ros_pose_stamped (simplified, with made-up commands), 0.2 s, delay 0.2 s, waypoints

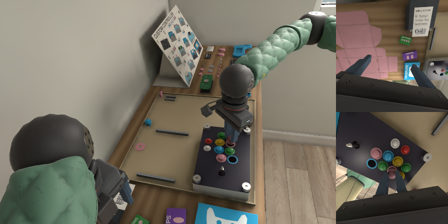R 662 -42 893, 0 0 -100, 86 -50 0, 19. L 742 394 1043, 0 0 -100, 0 -100 0, 110. Base. Camera 514 461 1447, 46 -61 -65, -84 -52 -11
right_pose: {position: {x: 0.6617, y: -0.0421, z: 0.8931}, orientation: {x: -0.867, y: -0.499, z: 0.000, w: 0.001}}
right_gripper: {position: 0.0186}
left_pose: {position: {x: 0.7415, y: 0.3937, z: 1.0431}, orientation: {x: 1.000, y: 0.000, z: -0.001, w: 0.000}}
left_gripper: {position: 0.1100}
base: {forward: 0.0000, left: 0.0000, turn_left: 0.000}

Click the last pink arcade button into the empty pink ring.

right_pose: {position: {x: 0.6617, y: -0.0421, z: 0.8811}, orientation: {x: -0.867, y: -0.499, z: 0.000, w: 0.001}}
right_gripper: {position: 0.0000}
left_pose: {position: {x: 0.7415, y: 0.3937, z: 1.0430}, orientation: {x: 1.000, y: 0.000, z: -0.001, w: 0.000}}
base: {forward: 0.0004, left: 0.0001, turn_left: 0.000}
